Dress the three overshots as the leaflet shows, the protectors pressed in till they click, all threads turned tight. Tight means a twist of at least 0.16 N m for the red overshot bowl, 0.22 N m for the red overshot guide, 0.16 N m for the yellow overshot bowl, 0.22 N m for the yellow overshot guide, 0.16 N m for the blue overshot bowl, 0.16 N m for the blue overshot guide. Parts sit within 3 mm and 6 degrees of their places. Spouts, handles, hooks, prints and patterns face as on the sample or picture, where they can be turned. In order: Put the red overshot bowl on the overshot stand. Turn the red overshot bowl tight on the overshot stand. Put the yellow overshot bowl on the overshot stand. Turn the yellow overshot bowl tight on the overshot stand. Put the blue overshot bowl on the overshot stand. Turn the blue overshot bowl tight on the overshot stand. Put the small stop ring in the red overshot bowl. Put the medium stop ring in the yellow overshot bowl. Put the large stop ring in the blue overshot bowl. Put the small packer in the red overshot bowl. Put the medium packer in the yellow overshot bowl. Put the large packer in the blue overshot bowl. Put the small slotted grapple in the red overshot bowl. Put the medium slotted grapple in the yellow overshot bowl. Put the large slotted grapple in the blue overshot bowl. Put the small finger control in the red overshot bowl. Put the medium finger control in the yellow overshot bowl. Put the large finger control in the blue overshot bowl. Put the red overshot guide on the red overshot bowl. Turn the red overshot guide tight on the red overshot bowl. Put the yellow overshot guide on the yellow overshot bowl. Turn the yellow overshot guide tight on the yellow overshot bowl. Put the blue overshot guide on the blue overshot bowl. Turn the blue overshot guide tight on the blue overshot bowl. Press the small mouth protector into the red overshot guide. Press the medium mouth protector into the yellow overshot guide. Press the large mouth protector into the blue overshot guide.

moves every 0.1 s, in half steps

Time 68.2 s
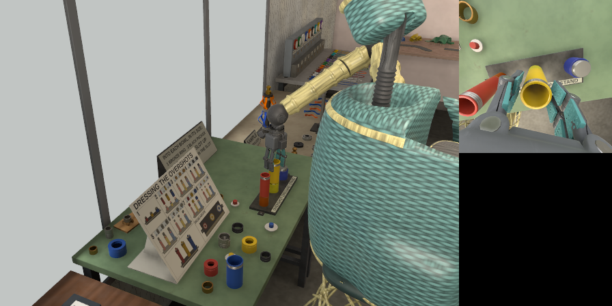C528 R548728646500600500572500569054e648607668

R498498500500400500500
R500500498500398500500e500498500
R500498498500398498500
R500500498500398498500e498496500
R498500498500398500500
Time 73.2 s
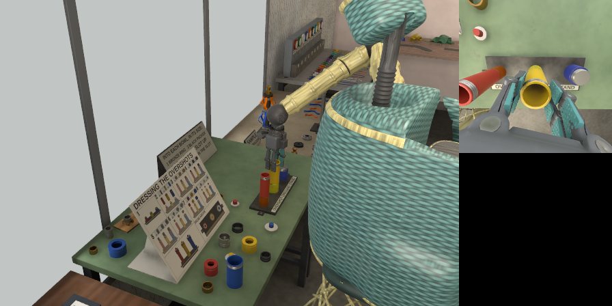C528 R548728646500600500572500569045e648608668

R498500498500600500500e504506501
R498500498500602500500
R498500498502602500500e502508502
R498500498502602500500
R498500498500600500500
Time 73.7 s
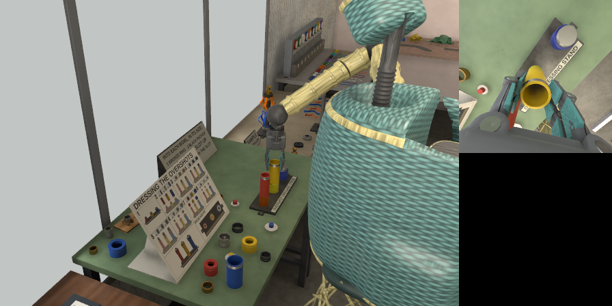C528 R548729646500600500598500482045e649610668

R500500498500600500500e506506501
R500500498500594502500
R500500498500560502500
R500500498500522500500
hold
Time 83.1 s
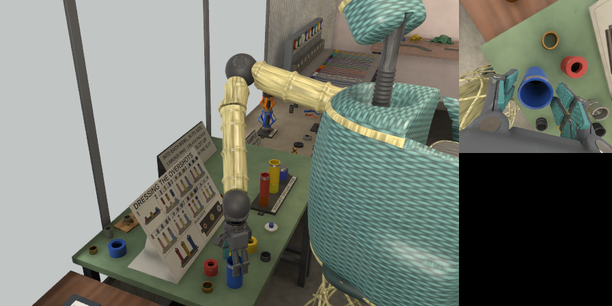C528 R505743510500600500462500592068e510612605

hold
hold
hold
hold
R500482500
R501460504500498500500
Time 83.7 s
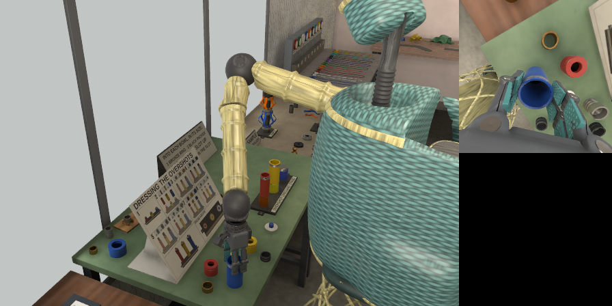C528 R505742510500600500462500592053e510611605

R504440522500496500500e531452533
R509428545500492500500e549446552
R513438567498488500500
R515456581500482500500
R516466586500476500500e570456568
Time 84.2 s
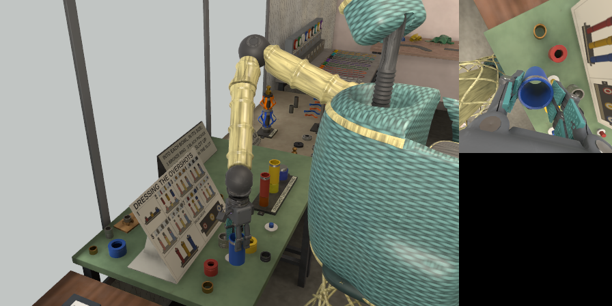C528 R508728523500600500453500588053e523597619

R516464584502470500500e574460569
R518466586502466500500
R520466586502464500500
R522464585500464498500e586462557
R522464583500462498500e593468560
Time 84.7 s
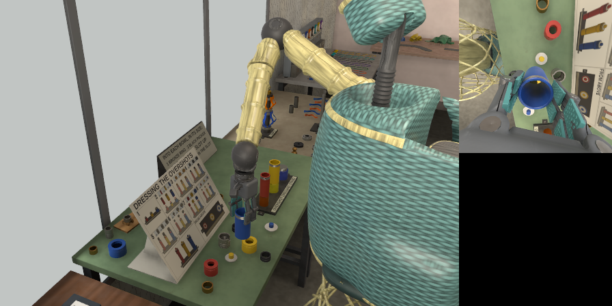C528 R513719546500600500428500569053e545587636

R520466586502462500500e594472553
R522466585502462500500e597472551
R524464585502464500500e600474546
R524464585502464500500e604478545
R526466583500462500500e607484539
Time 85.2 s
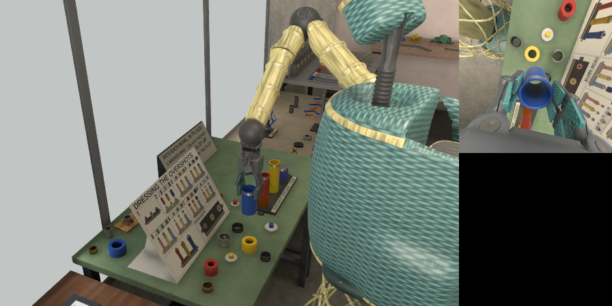C528 R519710569500600500409500540053e572580650

R526466583500462500500e611490538
R526464585502462500500e612494534
R526464585502462500500e612500530
R528468582502464500500e608504524
R528470582502464500500e608510522
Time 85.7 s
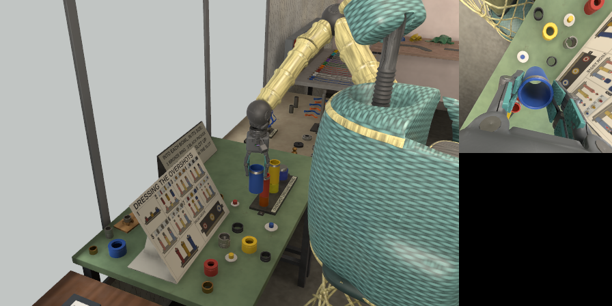C528 R526702592500600500400500506053e603580659

R531474586502462498500
R531480588500462498500
R533488587500464500500e602532513
R535492587502464500500e598540512
R535494587502462500500
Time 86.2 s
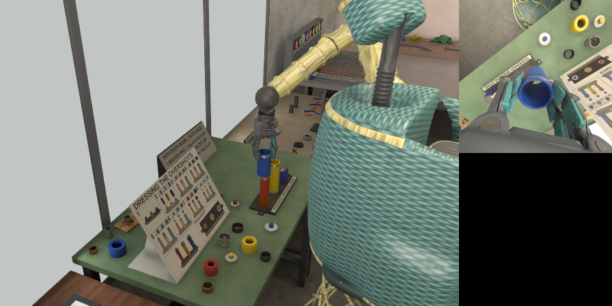C528 R534698615500600499404500471053e631587664

R535496587502462500500
R536498585502462500500
R536498585502464500500e583546498
R537496587502464498500e577548498
R539496588500462498500
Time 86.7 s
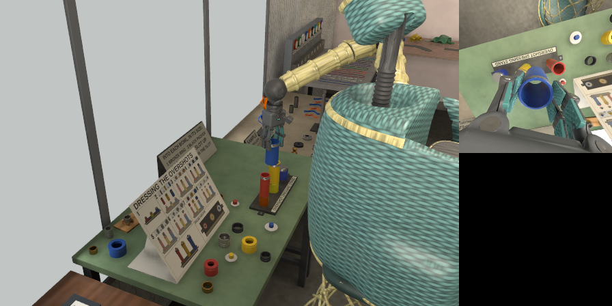C528 R544698638500600500420500440053e655599664

R541496586500462500500
R540500584502464500500
R540508582502464500500
R539522576502466500500e545548491
R535542569502472498500e534546496
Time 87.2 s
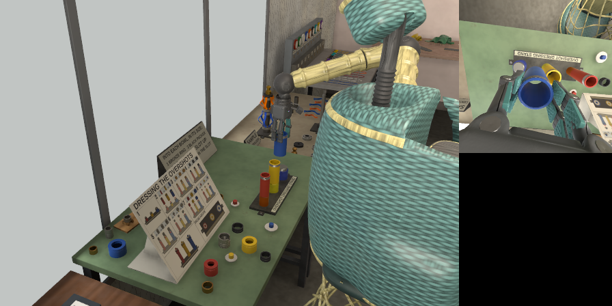C528 R555701660500600499446499416053e672611661

R532558559502478498500
R525568548502482500500
R519568537502488500500
R513550526502494500500
R509530517
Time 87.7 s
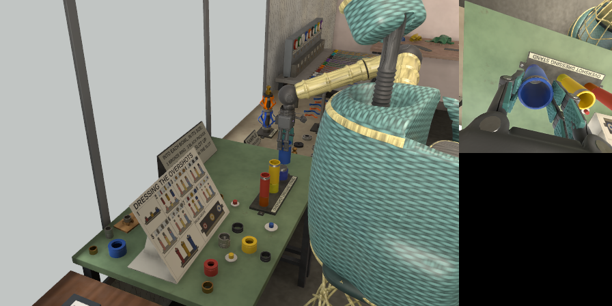C528 R561718673500600500458500409053e674618662

R505512507
hold
R498494498500498500500
hold
hold
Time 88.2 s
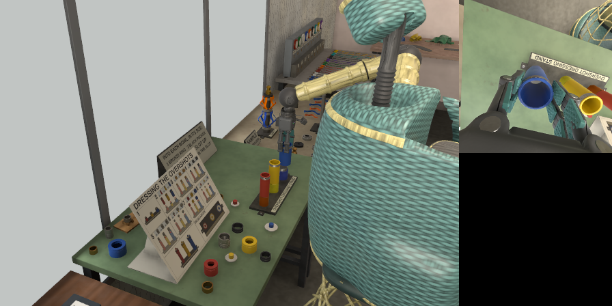C528 R562720674500600500459500409053e674618662

hold
hold
R499494496
hold
R499494496
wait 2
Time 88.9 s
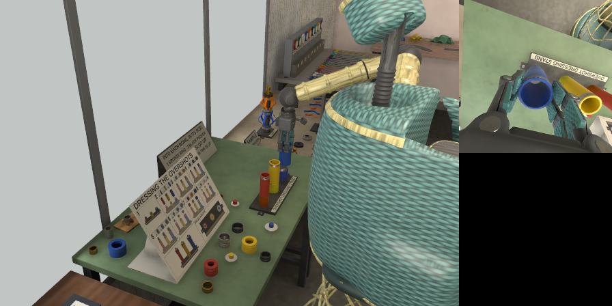C528 R562720674500600500459500409053e674618662

R502506498500494500500
R504516497500486500500
R504518497500486500500
R502516500502490500500
R500514498
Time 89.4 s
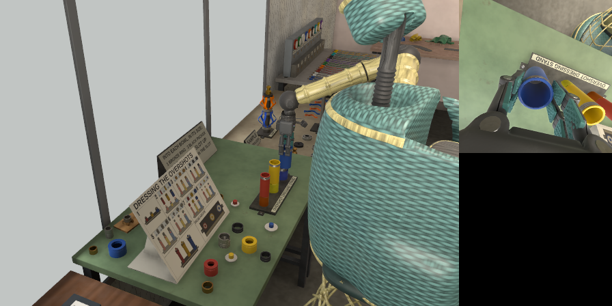C528 R563724674500600500468500405053e673618662

R500510498
R499510496
hold
hold
R500502498
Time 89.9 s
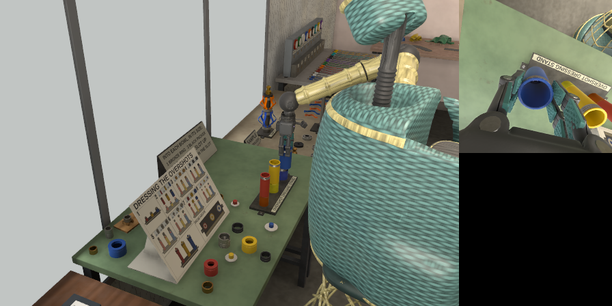C528 R563725674500600501468501405053e672618663

R499496496
hold
R497496494
R497502496
R499508496e498506502
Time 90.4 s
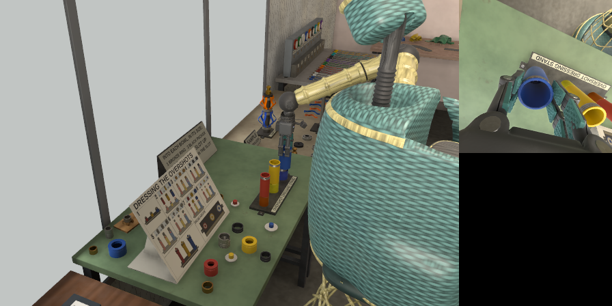C528 R562725673500600500468500405053e671618663

R502510498
hold
hold
hold
R498496500
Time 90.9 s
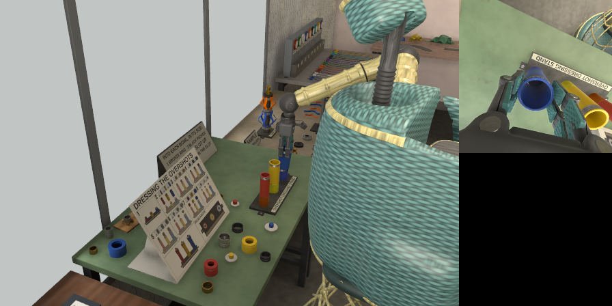C528 R562726673500600501468501405053e672619663

R500492498
R498492500
R498494500500500500500
R498498500
R498500498
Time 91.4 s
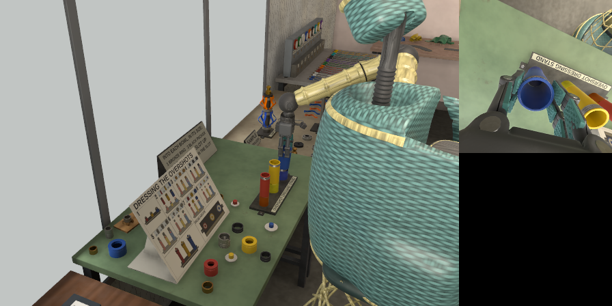C528 R562726674500600500468500405053e671618663

hold
R500498498
hold
hold
R500498498500542500500
R500498498500584500500
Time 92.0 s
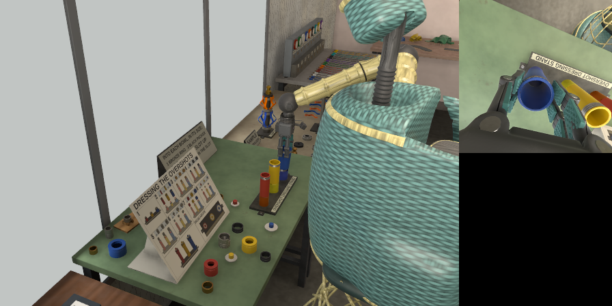C528 R562726674500600500457500410053e671618663

R500500498500600500500e502504500
R500500500502600500500
R500500500504600499500
R500500500502600498500e494498501
R502500500502600498500
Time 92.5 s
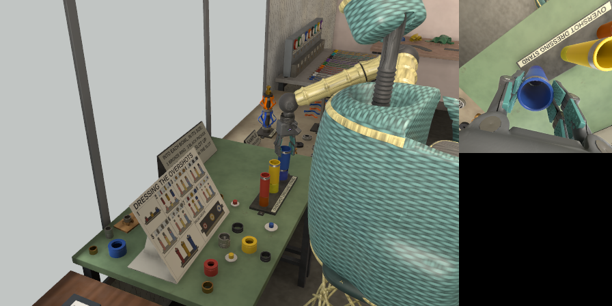C528 R561726673499600499402499481053e671619663

R502500502503600495500
R508498499500600492500e481490506
R511500496500602498500e504508499
R513500495500602498500e504506499
R513500495500600498500e504506499
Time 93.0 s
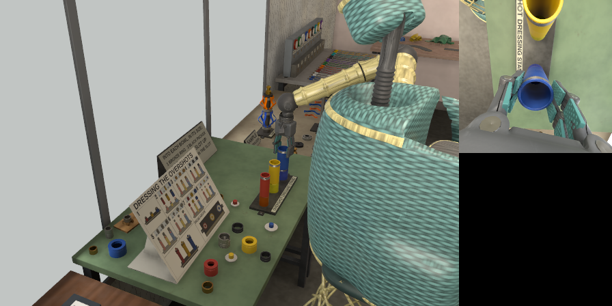C528 R560726674499600500426499568053e671619663

R513500495500600498500e504504497
R513500495500600498500e502502498
R511500496499600496500e500506500
R511500496499600496500e498502502
R511500496499602496500e498498500
